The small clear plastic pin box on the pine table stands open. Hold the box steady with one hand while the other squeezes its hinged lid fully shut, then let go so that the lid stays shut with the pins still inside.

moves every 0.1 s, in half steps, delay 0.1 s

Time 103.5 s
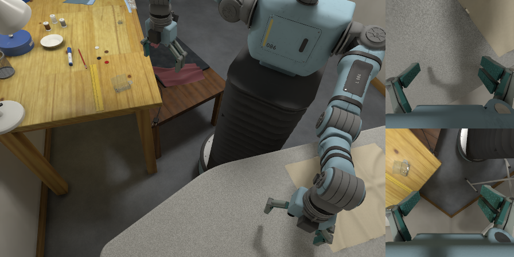C553 R477631422500600500588500452120e483549477 L567654298500600500588500452120e595616348

hold
R500496500 L500496500
R500484500e500484500 L500484500e500484500
R500470500e498468500 L500470500e500468500
R502456500e500456500 L500456500e500456500
R502448502e506452502 L502448502e500454500
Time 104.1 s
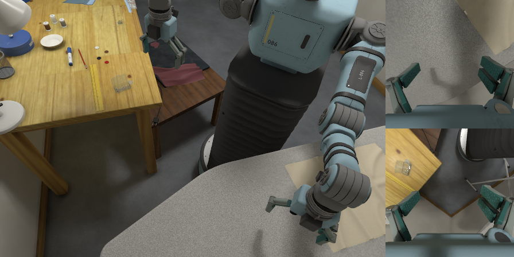C553 R477624422500600500587500452120e483543477 L567648297500600500588500452120e595610347

R500450502e504456502 L502450502e500456500
R500456500e500458500 L500456500e500456500
R500460500e500458498 L500460500e500458500
R500462500e498460498 L500460500e500460500
R500458500e500458500 L500458500e500458500
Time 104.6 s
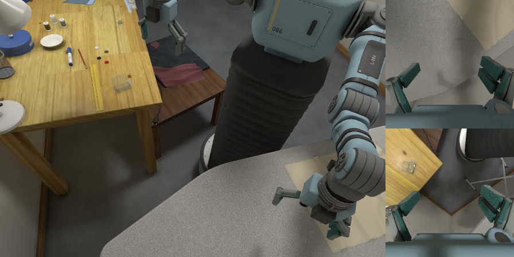C553 R477612422500600500588500452120e484531477 L567635298500600500588500452120e595598347

R500458500e500458500 L500460500e500458500
R500460500e500458500 L500460500e500460500
R502470500e496464498 L500468500e500466502
R500480500e492474498 L500480500e502476502
R500494500
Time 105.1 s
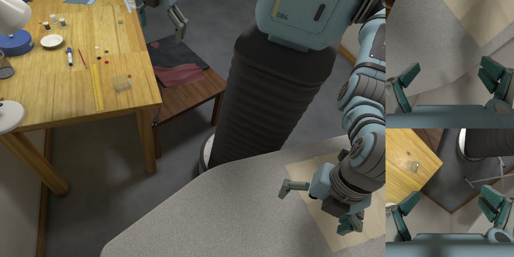C553 R477603422500600500587500452120e484522477 L567626298500600500588500452120e595589347

hold
hold
hold
hold
R486508506498494498500
R470518511496488496500
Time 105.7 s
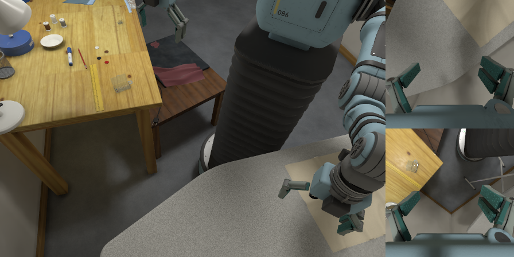C553 R476603422500600500588500452120e481523478 L567627297500600500588500452120e595588348

R452532515496482494500
R439546520496476494500
R437556522498472496500
R441562522498472500500
R447564523500472502500
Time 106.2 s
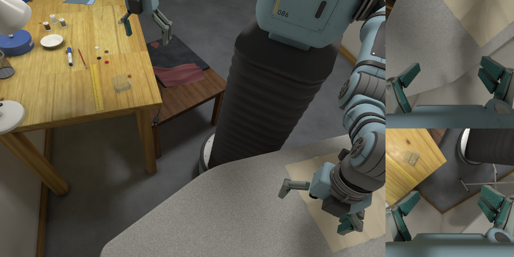C553 R462615427508600496596491472120e470552488 L567626298500600500588500452120e595588348

R449566523500472502500
R453570527502474502500e494582510 L502500500
R457572529502474504500
R459576531500472504500
R463574531500474502500
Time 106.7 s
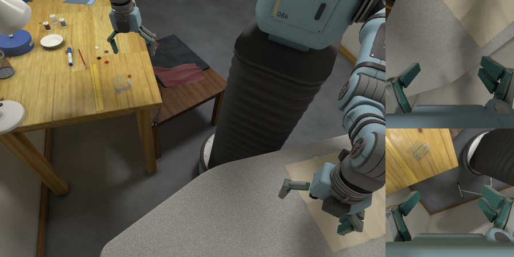C553 R449634433511599496599489498120e468572490 L567627298500600500588500452120e595588348

R467576535502474504500
R469580535502474504500
R465576539502472506500
R461574539500470506500
R457570541500470506500
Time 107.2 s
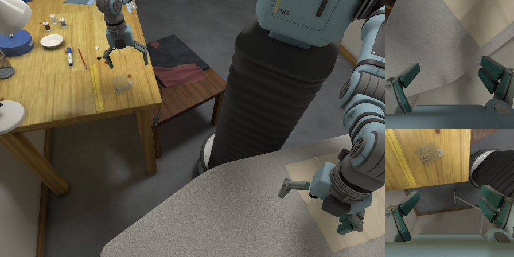C553 R440655443511599498596490524120e472591490 L567627298500600500588500452120e595587348

R453566541502470508500
R453562541504470508500
R457558539506472508500
R467544531506480508500
R477530523506486506500
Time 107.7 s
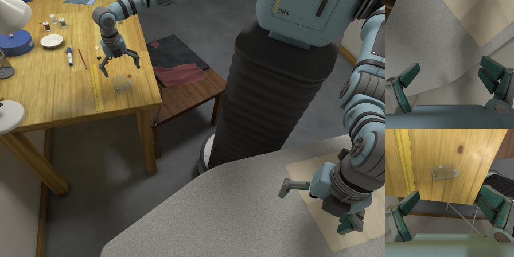C553 R428672454509600501587492550120e475603483 L567626298500600500588500452120e595587348

R488514514
hold
hold
R500516498500498502490
R502534496
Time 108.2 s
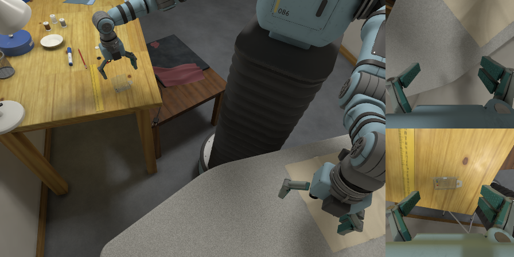C553 R426675456506600504584493553120e475605481 L567626298500600500588500452120e595587348

R500550496
R498558496
R500554496
R500542498
R500532500
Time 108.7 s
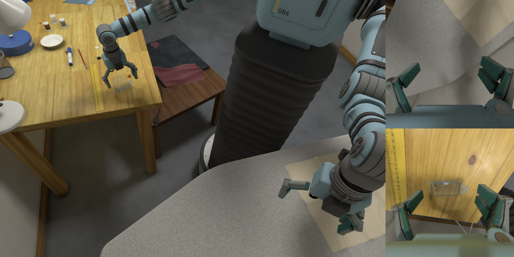C553 R426689455507600503584493554110e476611470 L567627298500600500588500452120e595587348

R500526500
R500516500502500502500
hold
hold
hold
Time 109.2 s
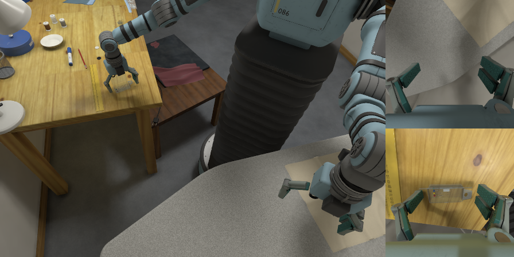C553 R426693455506600504584493554110e476611467 L567626298500600500588500452120e595587348

R500500500500500500471 L502500500500500500460
L500500500500500500460
L500500500500500500460
L500498500500500500460
L500500500500500500473
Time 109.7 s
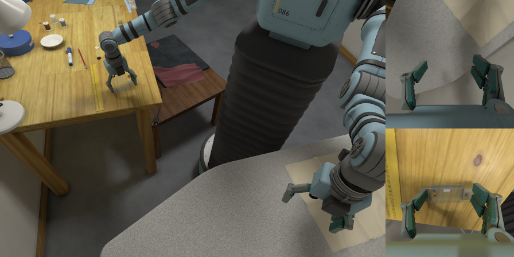C553 R426693455506600504584493554087e476611466 L567627298500600500588500452075e595587348

hold
R500494500500500500493 L500500502
R500474500500500500504 L492506504500502504500
R502452496 L480514507502506510500
R504430484498504500500 L470522511504508514500
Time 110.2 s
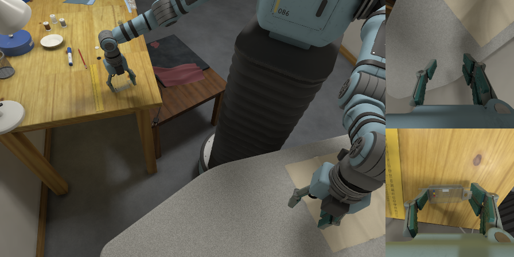C553 R426689455505600504584493554087e477611472 L566628298498600500587502451058e595589348

R509414468498512498500 L460528515504508518500
R511416450498520496500 L454530519503510522500
R512428436498528494500 L451530521505510524500
R512446430498534494500 L449530523505508526500
R512458432498536496500 L449528525505508526500
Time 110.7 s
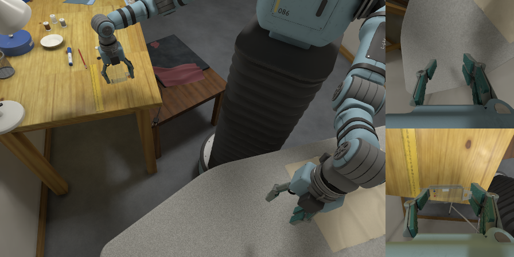C553 R428669443506600503592493538087e474607474 L554635303480598506581520444058e594595351

R512462430498538498500 L449524527505508526500
R514464430498536498500 L451520529507506526500
R514468430498536498500 L453520531507504526500
R514470430498536498500 L455518531507504526500
R516472428498536498500 L455514529507502526500
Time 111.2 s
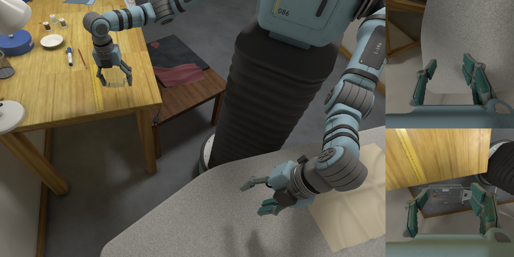C553 R432659424509600499600491504087e474608460 L540642311459590513570541442058e594602355

R518474428498536500500 L457512529507502526500
R518474428498536498500 L459510531509500528500
R520474426498536498500 L459508533509500528500
R522478429498536498500 L461506531509500526500
R522478429498536498500 L463504529509498526500
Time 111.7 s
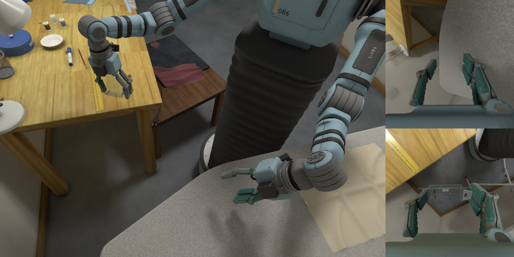C553 R436652404509599495595490469087e476608444 L529645320439577521557561445058e595609359

R522480429498536498500 L465502529509496526500
R524480429498536498500 L467502529511496526500
R528480429498536498500 L469500527511496524500
R528482431498536498500 L473498523511494524500
R530484431498536498500 L475498523511492524500
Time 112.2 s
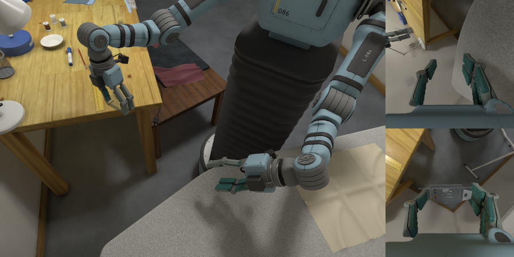C553 R443647385509599491578488439087e480604429 L519645327423559525543577453058e596616364

R534484431498536498500 L475498523511492524500
R536486433500536498500 L477496521511492522500
R538486435500536498500 L482494518513492522500
R542486433498536498500 L484494516513490522500
R544488435498536496500 L486496514513490520500
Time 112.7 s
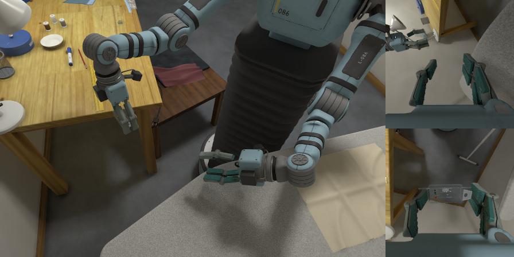C553 R451644368508599489555487417087e486600418 L514644332412540524530588464058e597620369

R548492441498536496500 L488496514513488520500
R549492443498536498500 L490496512513488520500
R553494447498534496500 L494496510514488518500
R559496450498536496500 L494496508516488518500
R567496450498536496500 L496496506516488518500
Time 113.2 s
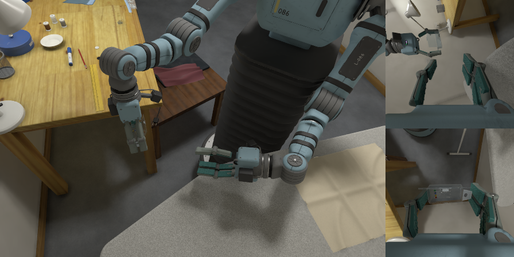C553 R466641350507599486519485403087e497597406 L510643336403519518515597481058e599626376

R573498454500534496500 L498498504512490514500
R583500460500528496500 L500498502508492510500
R587502464500522496500 L500498500506494506500
R573502474500512496500 L502500502504498504500
R552502485500506498500
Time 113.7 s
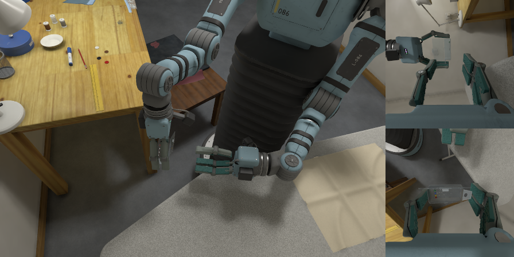C553 R487641338505599485492485401087e510599399 L510642336401507511506599491058e600629379

R526500495 L500500500
R506500498
R500500500
hold
L498500500
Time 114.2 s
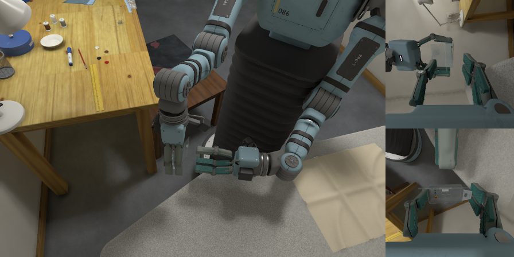C553 R492641337505599484490485402087e512600399 L510642336401506511505599491058e600629379

L484500504
L466502505
L458502505
L456502505
L454502505
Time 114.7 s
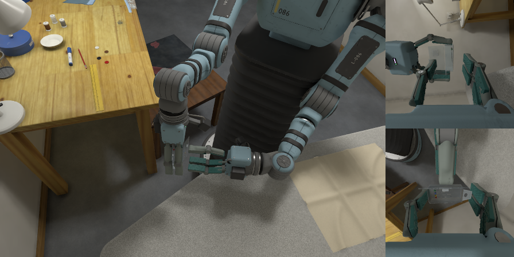C553 R492641337505599484490485402087e512600399 L502643337401506512505599491058e594624377

L456502503
L458502503
L464504503
L478502501
hold
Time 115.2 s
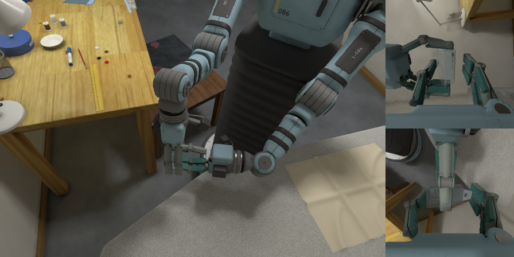C553 R492641337505599484490485402087e512600399 L491644339401506512505599491058e586613370

hold
hold
L500500500500500498460
L500500500500500498460
L500500500500500500460
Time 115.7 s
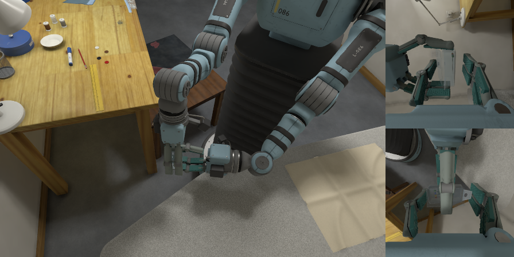C553 R492641337505599484490485402087e512600399 L491644339401507512506599491053e586613371

L500500500500500500470
hold
hold
hold
hold
L502502500500498500529
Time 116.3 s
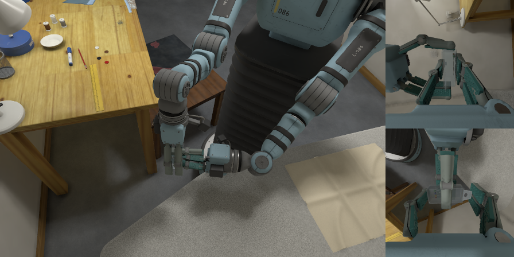C553 R492642337506599484490485402087e512600399 L491643339401507512506599491023e586613370

hold
L500502500500500500500
hold
hold
hold
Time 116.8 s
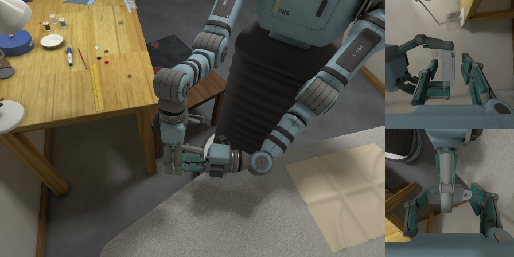C553 R492641337505599484490485402087e512600399 L491644339401507511506599491052e586613370

L512498498
L530498497
R490498504 L552496495
R468498509 L572494494
R442498519498494500500 L572494496
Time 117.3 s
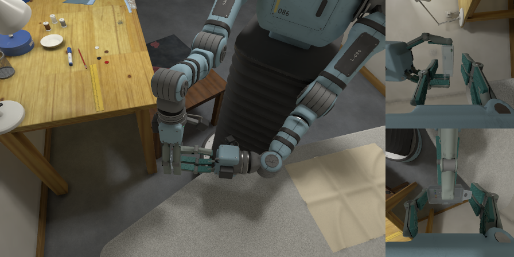C553 R489641338505599485490485402087e510600399 L502643337401508511507599491052e594624377

R421498530498488502500 L554494499
R413498540500480504500 L530496501
R415500546500472504500 L512498500
R425502550500466504500
R437502550500464506500
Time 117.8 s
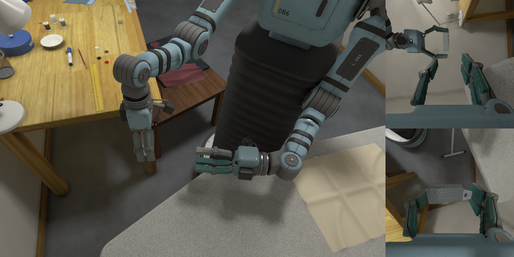C553 R467641349507599485513484402087e496597406 L509643336401507511506599491052e600629379

R445504553500466506500
R453506553502466504500
R453506557502464504500
R454508561502464504500
R458510563500464504500
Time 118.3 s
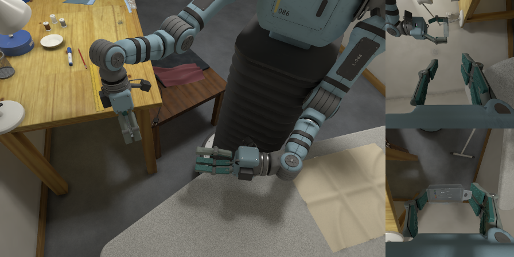C553 R453643364508599487546485412087e487600416 L510642336401507511506599491052e600629379

R462512565500464504500
R466512565502464502500
R468514565502466502500
R470514567502466504500
R472516567502466504500
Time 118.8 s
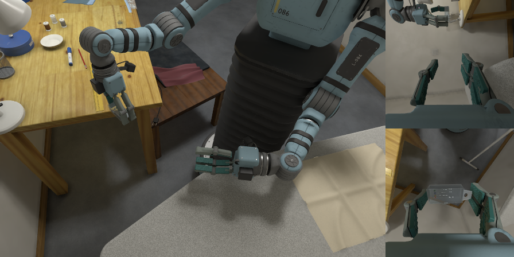C553 R444646382508599489573486433087e481605429 L510642336401507511506599491052e600629379

R472518569502464502500
R474518569502464502500
R476518571502464502500
R478518569502464502500
R480520570502464502500
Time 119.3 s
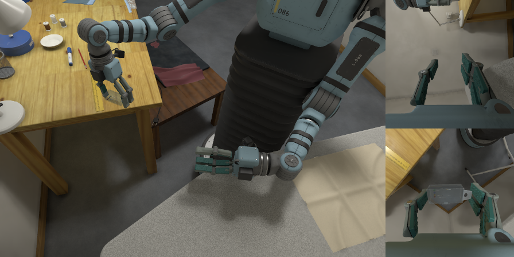C553 R437651401509599493592489463087e476608444 L510642336401507511506599491052e600629379

R482520570502466504500
R482522570502466504500
R482524570502464502500
R486524568502464500500
R486526568502464502500
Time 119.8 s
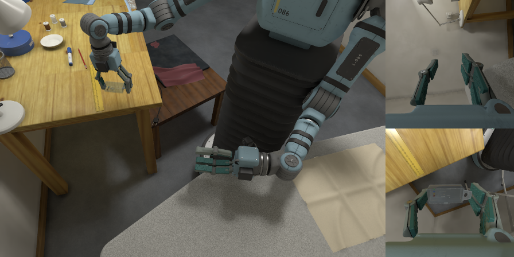C553 R432658420509600497600491496087e474608459 L510642336401507511506599491052e600629379

R486528570502464502500
R488528568502466502500
R488530568502464502500
R488534566502464502500
R488540566502466502500
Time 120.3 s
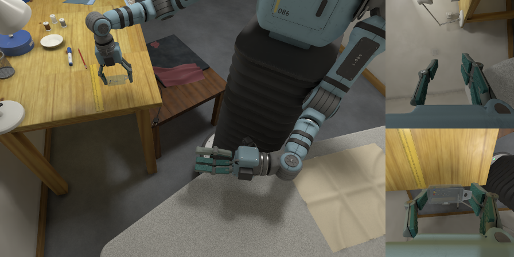C553 R429667439508600501595493531087e474607473 L510642336401507511506599491052e600629379

R488548566502466502500
R490560564502470502500
R493576558502476502500
R495578542502484502500
R495566522
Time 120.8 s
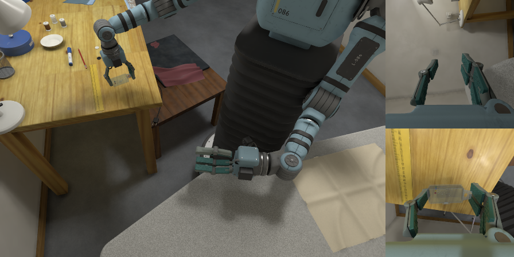C553 R427685455508600503584492554087e476609474 L510642337401507511506599491052e600629379

R496550506
R498536498502500504500
R500520496
R500508498
hold
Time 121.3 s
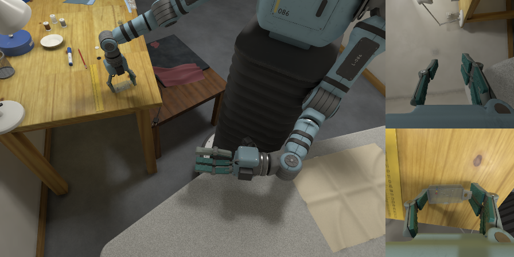C553 R426693456506600504584493554087e476611467 L510642336401507511506599491052e600629379

hold
R502500498500500500528
hold
hold
hold
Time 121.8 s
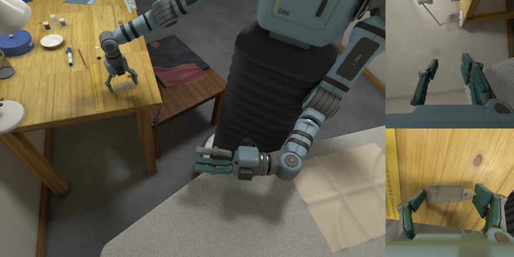C553 R426693455506600504584493554114e477612467 L510642336401507511506599491052e600629379

hold
hold
R500496500
R500482500
R500464500
R500444502
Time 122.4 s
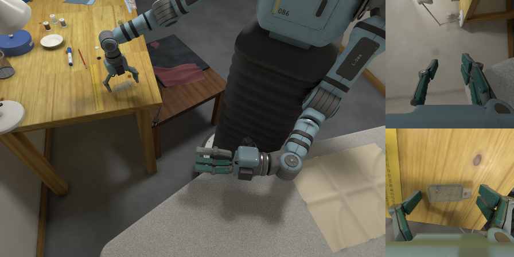C553 R426691455505600504584493554115e477611472 L510642336401507511506599491052e600629379

R500428502
R502422500
R502426500
R502444500
R502462502
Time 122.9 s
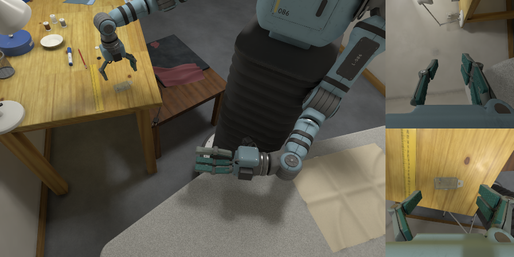C553 R426672455504600504584494554115e474602484 L510642337401507511506599491052e600629379

R500478502
hold
hold
R502500498
hold
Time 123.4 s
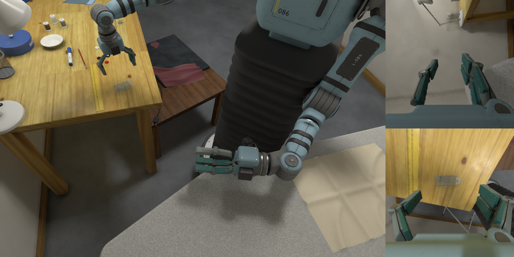C553 R426668456505600504584493554115e474600484 L510642336401507511506599491052e600629379

hold
hold
hold
hold
hold
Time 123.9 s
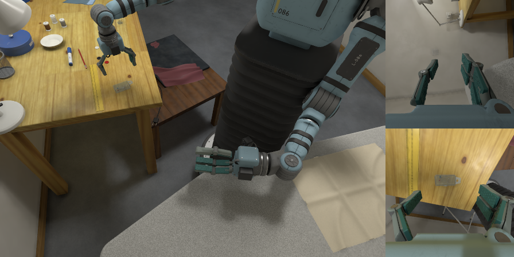C553 R426668455506600504584493554115e474600484 L510642336401507511506599491052e600629379

hold
hold
hold
hold
hold
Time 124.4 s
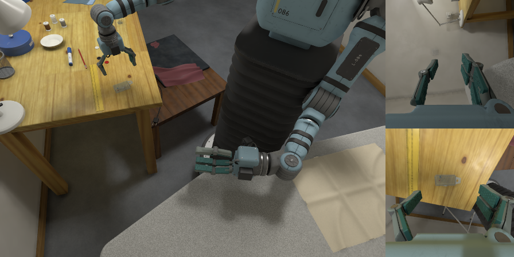C553 R426668455506600504584493554115e474600484 L510642336401507511506599491052e600629379

done
